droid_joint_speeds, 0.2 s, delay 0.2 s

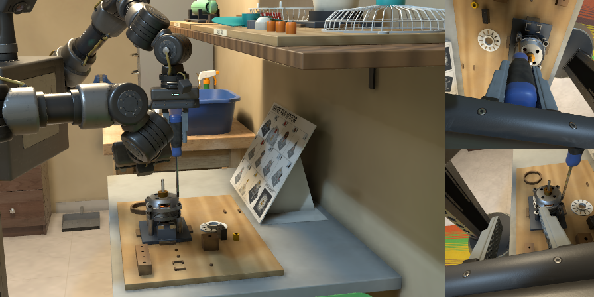R joints 103 57 -101 99 -52 63 -143, 459 -243 240, -34 81 -47, 90 42 7, 52. L joints 134 -17 -125 75 -51 52 -67, 508 -79 264, 0 0 -100, -96 -27 0, 29. Torso joints 682. Base. Camera 822 -1457 558, -14 96 -22, 99 14 -1

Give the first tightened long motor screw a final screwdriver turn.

[0.00, 0.00, 0.00, 0.00, 0.00, 0.00, 0.01, 0.53, -0.02, 0.05, 0.31, 0.18, -0.22, -0.18, 0.71, 1.00, 0.000, 0.000, 0.000, 0.00]
